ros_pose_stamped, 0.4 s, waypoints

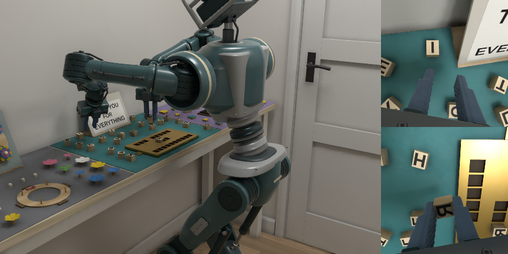R 419 -59 78, 0 -1 -100, -97 -24 0, 23. L 565 144 66, 45 -17 -88, -35 -94 0, 28. Base. Camera -713 1284 609, 54 -78 -31, -82 -57 0
right_pose: {position: {x: 0.4190, y: -0.0591, z: 0.0778}, orientation: {x: 0.787, y: -0.617, z: 0.002, w: 0.004}}
right_gripper: {position: 0.0230}
left_pose: {position: {x: 0.5653, y: 0.1436, z: 0.0664}, orientation: {x: 0.954, y: -0.174, z: 0.242, w: 0.044}}
left_gripper: {position: 0.0280}
base: {forward: 0.0000, left: 0.0000, turn_left: 0.000}

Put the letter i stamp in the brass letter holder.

right_pose: {position: {x: 0.3075, y: -0.0476, z: 0.0730}, orientation: {x: 0.734, y: -0.680, z: -0.001, w: 0.004}}
right_gripper: {position: 0.0132}
left_pose: {position: {x: 0.6182, y: 0.1476, z: 0.0488}, orientation: {x: 0.953, y: -0.064, z: 0.295, w: 0.017}}
base: {forward: -0.0002, left: 0.0000, turn_left: 0.000}
